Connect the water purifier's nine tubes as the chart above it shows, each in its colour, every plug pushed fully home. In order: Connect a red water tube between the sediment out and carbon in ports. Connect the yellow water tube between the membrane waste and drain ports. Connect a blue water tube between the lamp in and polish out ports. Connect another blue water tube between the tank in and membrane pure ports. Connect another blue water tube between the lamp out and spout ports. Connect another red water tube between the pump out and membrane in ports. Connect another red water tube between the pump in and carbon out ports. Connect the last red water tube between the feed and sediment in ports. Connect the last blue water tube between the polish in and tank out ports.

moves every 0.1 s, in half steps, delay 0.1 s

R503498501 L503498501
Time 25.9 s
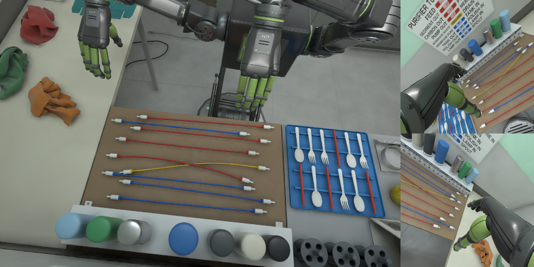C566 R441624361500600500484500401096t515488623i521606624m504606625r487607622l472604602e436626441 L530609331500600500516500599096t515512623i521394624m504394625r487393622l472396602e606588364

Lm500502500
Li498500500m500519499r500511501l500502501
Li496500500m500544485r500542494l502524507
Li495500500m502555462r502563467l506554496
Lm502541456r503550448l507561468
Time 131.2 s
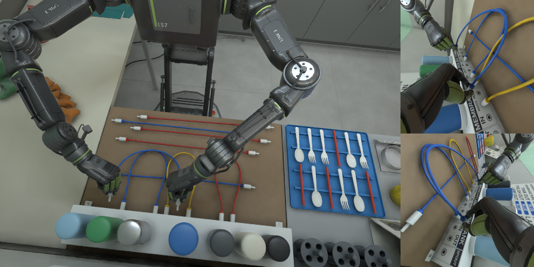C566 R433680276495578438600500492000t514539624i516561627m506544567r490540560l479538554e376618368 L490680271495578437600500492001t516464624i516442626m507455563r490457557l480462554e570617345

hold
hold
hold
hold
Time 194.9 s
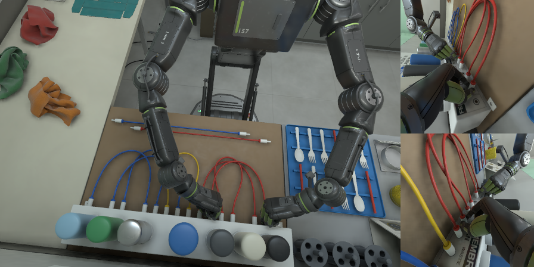C566 R513692260506579439600500509000t520540622i515562627m507544566r491540559l480538554e466639353 L563692255484579440597500474000t522462623i516441626m506454563r490457556l480462554e624637340

L507500486
Rt498518492i504478492l499500500 Lt497482492i504523490l499500500
R496500495498500501500t499506498i501492498l499500500 L505500496t499494498i501508498l499500500
R500498504500500500500t500499500i500501500l501500500 L501498506500500500500t500501500i499499500l501500500e516492501
R501498506t500497500i499502499l501500500 L502500508t500503500i499497500l501500500
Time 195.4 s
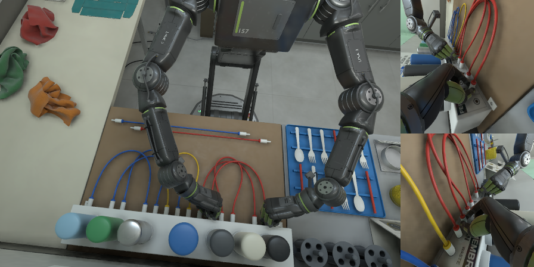C566 R513692260506579439600500509000t520540622i516563627m507544566r490540559l479538554e466639354 L563691255484578440597500474000t523462623i518441626m506454563r490457556l479462554e625637340

R501494506t500495500i499504499 L501494506t500504500i499496499
R501474511t497492501i499504499m500499503r500500502l500500503e486484502 L501474511
R497450517t496491501i500502499m500498504r500499503e475470503 L501452517i499497499m500500501r500500501
R481440535497506499500t496495501i500499499m500498504r500501504e447464518 L504440536499494498500t497502501m500499503r500501502l500499503
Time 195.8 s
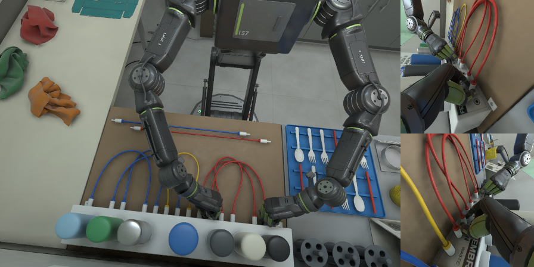C566 R513692260506579439600500509004t520536623i515566626m507544566r490540559l479538554e462638354 L563691255484579440597500474005t522466623i516437626m506454563r490457556l479462554e628635340

R467444553500512500500t497499501i500498500m500500502r500501503e427464538 L503444554499488498500t495503501i500499500m500502506r500502506l500500503
R465462552500520500500i500498500m500500502r500501504l500500501e436466539 L501462550500480500500t495503501m500504506r500501504e548442508
R474482539500526500500r499500502 L498484538500472500500t496502500i500501500m500501506r500501506l500500502
R480494532500530500500m499500502r499500502l500501501 L499494531500468500500t498501500m500500505r500501505
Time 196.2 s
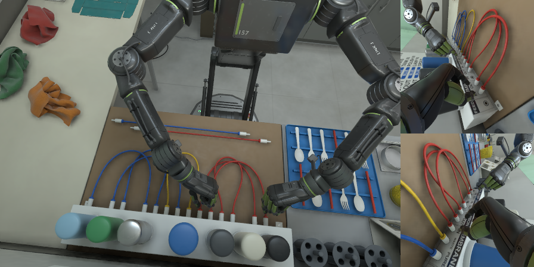C566 R507680269500579438600500500009t516530624i515566626m507542571r491540564l479538557e448629362 L564679264490578438599499483009t518469624i515435625m506457569r490459560l479462557e640624342

R482496528500528500500l500501501 L500498529503470501500m500499504
R483496526500524500500r500500501e480488518 L499498527503476501500l500499501e493458499
R485496525500524500500m500501501l500501501e483500517 L498498528503478501500r500500501
R485496525500524500500 L499498527500476500500t499501500l500499501
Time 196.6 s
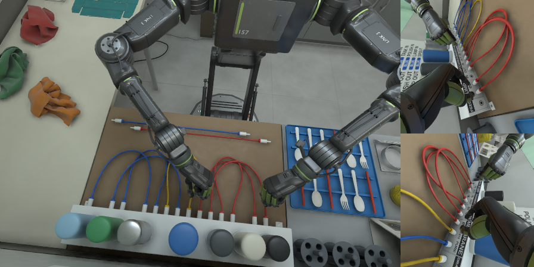C566 R502679275487578439598501479009t515530624i515565626m506542572r490540566l479538558e442624366 L564679269504578438600499504009t516470624i515435625m507457574r491460565l479462558e641610342

R482496528500528500500m500501501 L500498529500472500500
R470498539500538500500m500501501 L500500538500462500500
R459498550500546500500m500501501 L498498547499452498500
R451498556498550501500m500501501 L498498552497448499500e479532492
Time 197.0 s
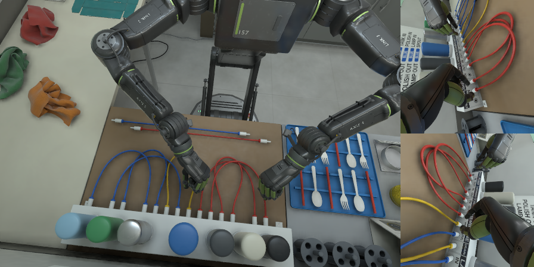C566 R497679282473579444591501458009t515530624i515565626m506543573r490540566l478539559e437626372 L564679276517578440596499526010t515471624i515435625m507457574r491460566l478461559e643617343

R448500558498552501500 L497500554497448499500e467520487
R446502559498552501500t500499500 L500502555497448499500e457524485
R444504559498552501500 L500506557499448498500e450528484
R443506562498552501500 L502506561499448498500e443524482
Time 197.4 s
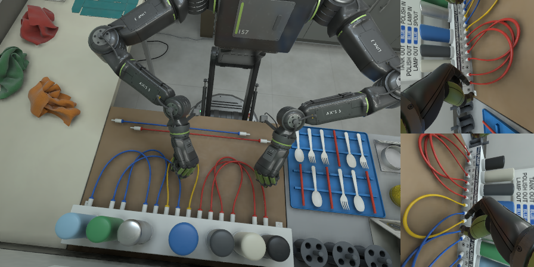C566 R484680295454578457568500427010t515530624i515565626m506544574r490540566l478539559e432630380 L565679287539577450579500561010t515471624i515435625m507457574r491460566l478461559e638623341

R440508566501552502500 L503508563499448498500e440524484
R438510566501552502500 L503510563501446497500e434528487
R438512566501552502500 L503512563501448497500e434532491
R437516569501552502500 L506514565500448496500e436534495
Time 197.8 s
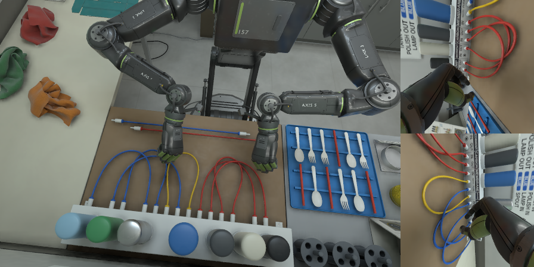C566 R472681307442578475540500408010t515529625i515565626m506544574r490540566l478539559e429632386 L565681299553577465554501584010t515471624i515435625m507457574r491460566l478461559e627629338

R435516573501548502500 L507516567501450497500e438514494
R429522580501542502500 L506522574501458497500e433464485
R428526582503532501500 L508526578501468497500e432436483
R437528574503516501500 L511526570501482497500e449456491
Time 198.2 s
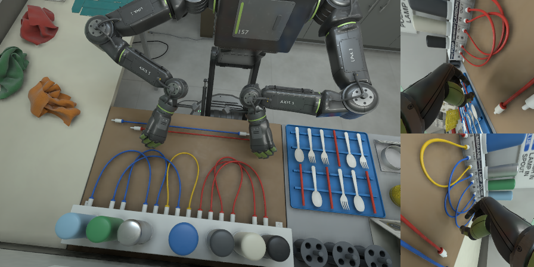C566 R457685323436577496504499400010t515529625i515565626m506544574r490540566l478539559e425632395 L566684314562577487519501598010t515471624i515435625m507457574r491460566l478461559e614630336

R451524561 L509524557503492496500e470484497
R469518541 L508522540e479494499
R482512524 L507514525e487498500
R493506510 L505506511e493496499
